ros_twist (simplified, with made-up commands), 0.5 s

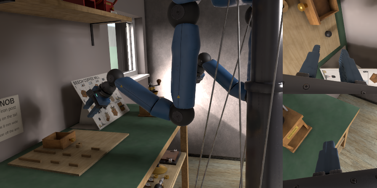R 495 -173 981, 69 -13 -71, -17 -99 1, 0. L 476 456 945, 60 38 -70, 74 7 67, 40. Base. Camera -627 824 1219, 85 -50 -18, -52 -85 -6

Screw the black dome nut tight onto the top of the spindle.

right_twist: {linear: {x: 0.000, y: 0.000, z: 0.000}, angular: {x: 0.00, y: 0.00, z: 0.00}}
right_gripper: {position: 0.001}
left_twist: {linear: {x: 0.051, y: 0.034, z: -0.035}, angular: {x: -0.26, y: 0.31, z: 0.51}}
left_gripper: {position: 0.040}
cmd_vel: {linear: {x: 0.000, y: 0.000}, angular: {z: 0.000}}
